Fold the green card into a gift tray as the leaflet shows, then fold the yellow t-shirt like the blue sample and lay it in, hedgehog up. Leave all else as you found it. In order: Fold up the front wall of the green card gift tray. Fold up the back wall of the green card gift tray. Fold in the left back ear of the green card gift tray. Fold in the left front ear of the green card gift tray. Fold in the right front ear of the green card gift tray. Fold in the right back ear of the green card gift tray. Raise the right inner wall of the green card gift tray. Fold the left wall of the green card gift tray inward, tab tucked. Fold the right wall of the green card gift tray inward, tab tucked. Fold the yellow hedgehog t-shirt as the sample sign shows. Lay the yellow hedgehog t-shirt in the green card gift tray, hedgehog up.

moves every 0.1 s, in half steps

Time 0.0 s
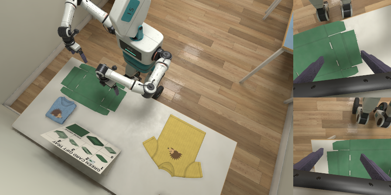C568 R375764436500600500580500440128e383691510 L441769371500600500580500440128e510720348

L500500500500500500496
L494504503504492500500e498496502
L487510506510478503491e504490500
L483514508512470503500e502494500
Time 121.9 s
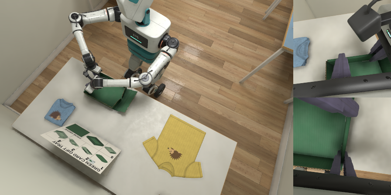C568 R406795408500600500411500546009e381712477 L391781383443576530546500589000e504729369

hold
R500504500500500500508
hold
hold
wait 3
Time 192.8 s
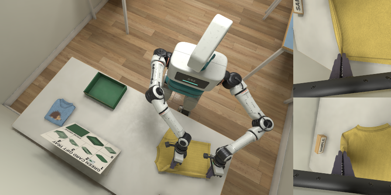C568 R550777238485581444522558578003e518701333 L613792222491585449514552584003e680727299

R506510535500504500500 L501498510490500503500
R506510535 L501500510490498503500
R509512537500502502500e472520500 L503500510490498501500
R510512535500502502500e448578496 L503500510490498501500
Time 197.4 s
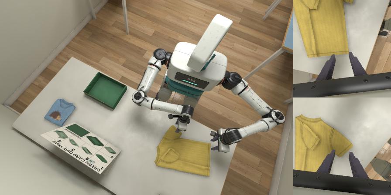C568 R562774301498599486512514598048e497729338 L621774272498600491516509598047e691718306

hold
L500500500
hold
L500500500500500500503
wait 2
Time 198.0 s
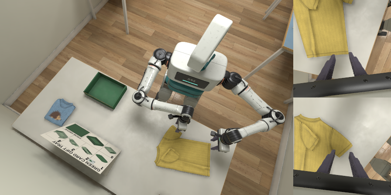C568 R562774301498599486512514598048e497729338 L621774272498600491516509598047e691718306

R497520506502500498500e494500503 L502522500502500498500
R495540509504502499503e485496506 L502542502502500498493
R493548511506504499500e485506508 L502548502502500500500
R493546511506502499500 L504548502502500500500
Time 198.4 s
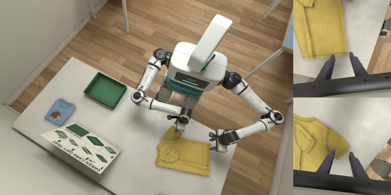C568 R561781302499599489513511598051e495730339 L621781273499600493516507598043e691720306

R495548511506502499496 L503548504
R495548511506502499495 L502548502502500500500
R495546511506502499500 L502546502504500500500
R495544511506502499505 L502544502
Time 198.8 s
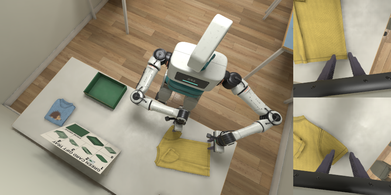C568 R560792305499600494515506599051e494735341 L622792273499600495516505599043e691723306

R497534508 L502534502
R500524504 L500524500500500500500
R500518500 L500518500
R500516500 L500516500
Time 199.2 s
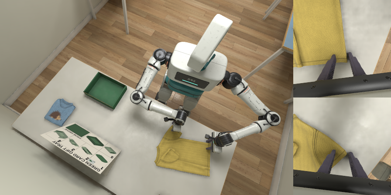C568 R560798306500600496515504599046e493738342 L622798274499600496516504599043e691725306

R500510500 L500510500
hold
R500504500500500500493 L500502500500500500493
hold
hold
